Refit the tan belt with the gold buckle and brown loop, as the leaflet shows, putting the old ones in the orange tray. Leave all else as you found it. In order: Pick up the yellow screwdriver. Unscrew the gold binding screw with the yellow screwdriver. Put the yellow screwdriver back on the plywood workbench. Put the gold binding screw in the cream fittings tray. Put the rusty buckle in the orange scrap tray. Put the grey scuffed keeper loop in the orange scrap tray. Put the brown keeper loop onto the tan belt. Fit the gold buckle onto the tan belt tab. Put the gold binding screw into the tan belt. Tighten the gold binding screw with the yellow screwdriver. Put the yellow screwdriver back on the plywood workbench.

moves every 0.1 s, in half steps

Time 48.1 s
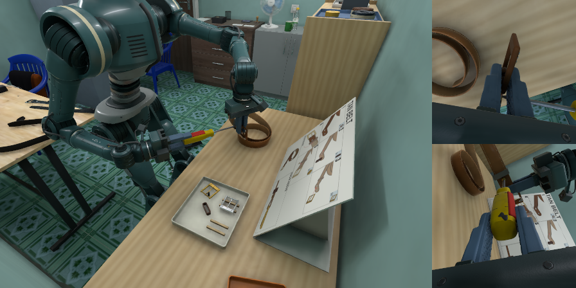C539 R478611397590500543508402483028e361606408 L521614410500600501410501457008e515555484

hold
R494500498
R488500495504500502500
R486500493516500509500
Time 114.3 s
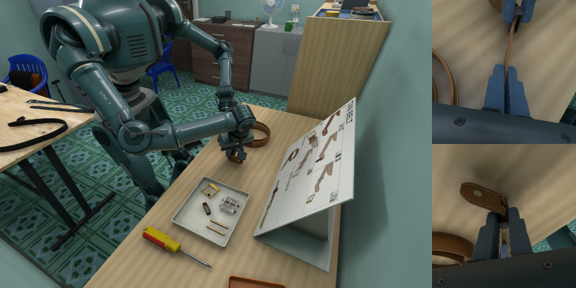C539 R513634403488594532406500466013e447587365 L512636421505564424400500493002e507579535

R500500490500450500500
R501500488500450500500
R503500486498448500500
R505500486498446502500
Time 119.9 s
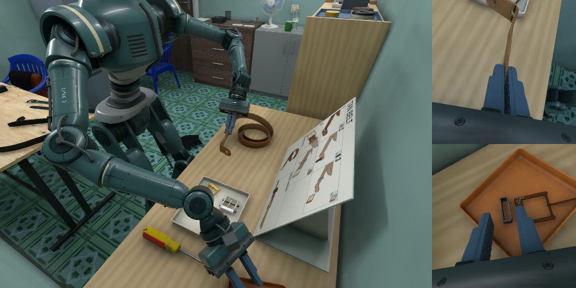C539 R520629292554564446430500429028e421576340 L510618414475564427405500532002e516564526

R467464559500468500500
R461476578500452500500
R458490594502440500500
R453498604502432500500
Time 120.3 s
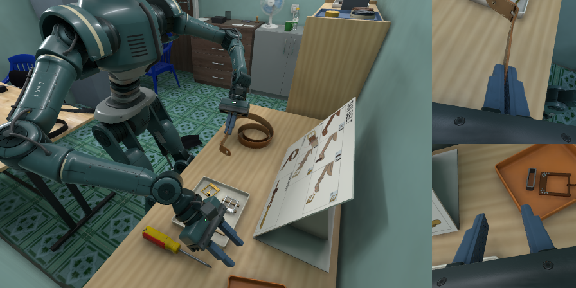C539 R511625310570565470461500408046e403569334 L510618414475564427405500532002e516564526

R451500604502430500500
R458500586502442500500
R469498565500456500500
R474500557500462500500
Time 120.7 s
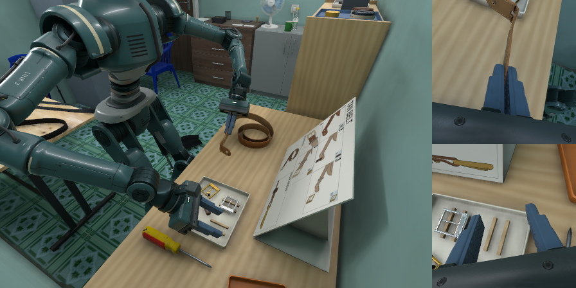C539 R503625328576565500501500400052e393558331 L510618414476564427405500532002e516564526

R472502555502464500500
R470504557502462500500
R469506559500460498500
R471512559500462498500
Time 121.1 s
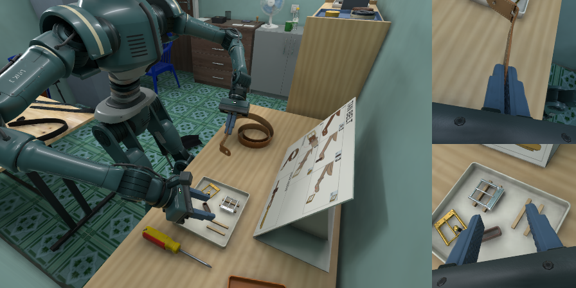C539 R496626341573564522529500404052e389555331 L510618414476564427405500532002e516564526

R478518547500470500500
R485520529500480500500
R493520514500490500500
R498516504
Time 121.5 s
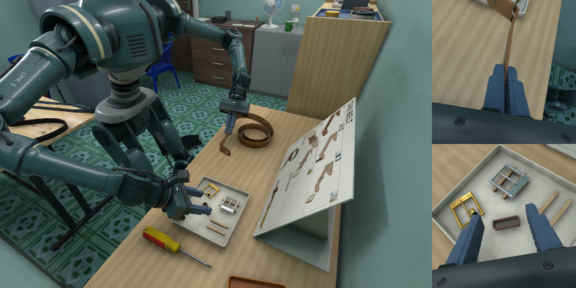C539 R493630346570565531541500409052e389558332 L510618414476564427405500532002e516564526

hold
hold
R500500500
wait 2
R502504500
R504508502500500500495
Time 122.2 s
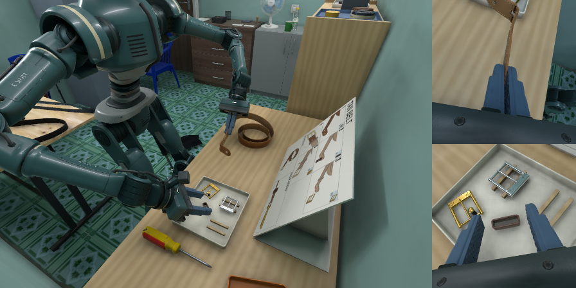C539 R493631346570565531541500409052e389559332 L510618414476564427405500532002e516564526

R506514504
R508518506
R506520504
R504520502
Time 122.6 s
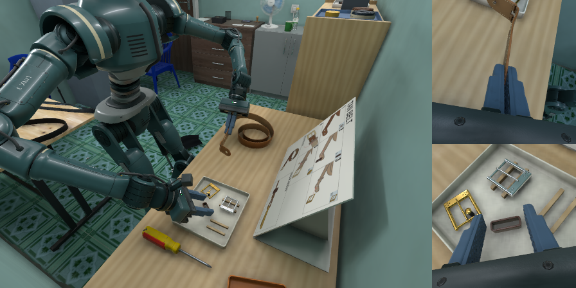C539 R495635347570565531541500409047e391562332 L510618414476564427405500532002e516564526

R504516502
R502510500
hold
hold
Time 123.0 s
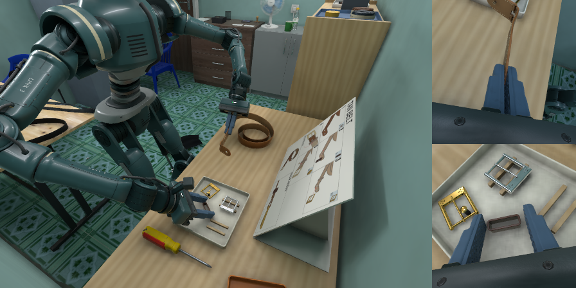C539 R495637347570565531541500409047e392563333 L510618414476564427405500532002e516564526

hold
R500502500
R500504500
R500506500
R500508500
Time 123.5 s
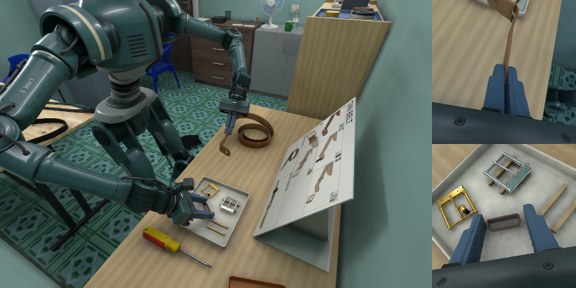C539 R495638347570564531541500409047e392564333 L510618414476564427405500532002e516564526

R498508500
R500500500
R498500500
hold
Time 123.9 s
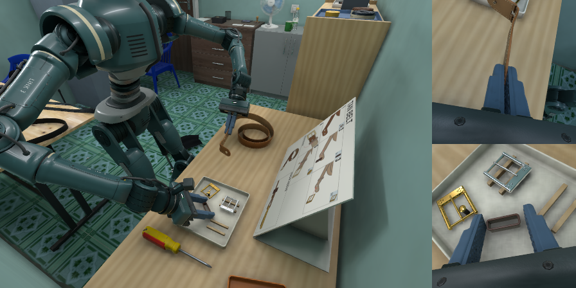C539 R495638347570565531541500409047e392564333 L510618414476564427405500532002e516564526

hold
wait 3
R500500500500500500460
R500500500500500500460
R500500500500500500460
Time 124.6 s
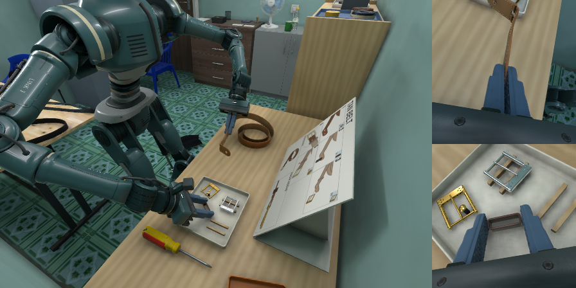C539 R495638347570565531541500409039e392564333 L510618414476564427405500532002e516564526

R500500500500500500490
R500500500500500500490
R500500500500500500490
hold
R500498500
R500494500
R500484500
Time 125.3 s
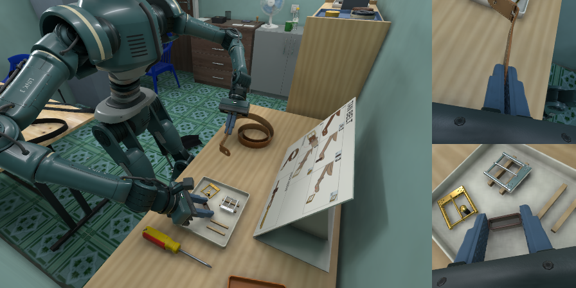C539 R495637347570565531541500409039e392563333 L510618414476564427405500532002e516564526

R500472502502500500500
R502462504506502500500 L498500502
R506458508512500499500 L496500502
R513462519524500499500 L494500502
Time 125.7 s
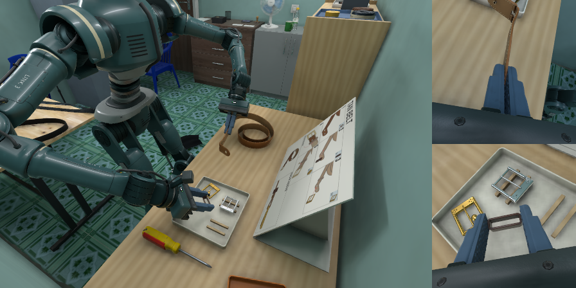C539 R496630348570563534540504409039e390560332 L510618414476564427405500532002e516564526

R519470529536498502500 L494500504
R524478537548496504500 L492500506
R524486543556496508500 L492500506
R524488545559494515500 L492500504
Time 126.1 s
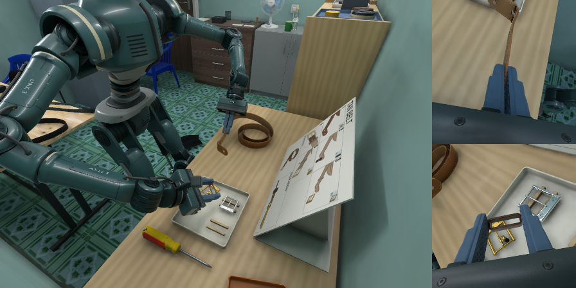C539 R500625356567550555541536417039e395566333 L508618415476564427405500532002e516563527

R526488543559490519500 L490500504
R524488543559488525500 L490500506
R522488543559484531500 L492500506
R522488543554480536500 L492500504
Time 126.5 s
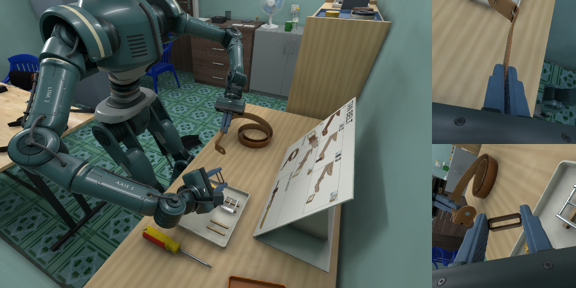C539 R505622365553530580537576447039e409575338 L506618416476564427405500532002e516563528

R522486543552478540500 L492500504
R518488543548476542500
R518490541544472544500 L496500502
R518492539536476538500
